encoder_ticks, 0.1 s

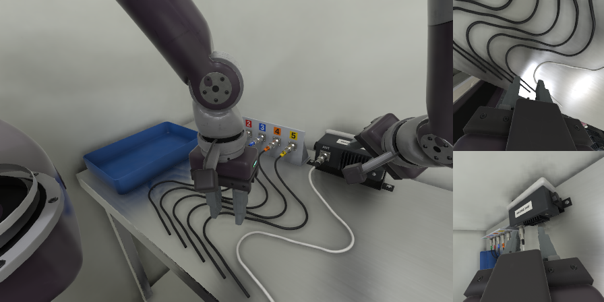R joints 36 59 11 86 -88 -48 82, 569 -351 116, 67 44 -59, -5 -78 -62, 39. L joints -55 50 19 77 0 34 69, 328 -192 77, 0 0 -100, 24 -97 0, 35. Torso joints 807. Base. Camera 91 -386 373, 68 54 -50, 59 -81 -6
2455,2719,2172,3025,1045,1496,2975,39,1422,2617,2265,2924,2045,2432,2833,35,807,0,0,2048

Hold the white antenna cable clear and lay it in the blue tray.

2457,2758,2150,3003,948,1435,3087,36,1405,2655,2254,2885,2039,2440,2872,30,807,0,0,2048
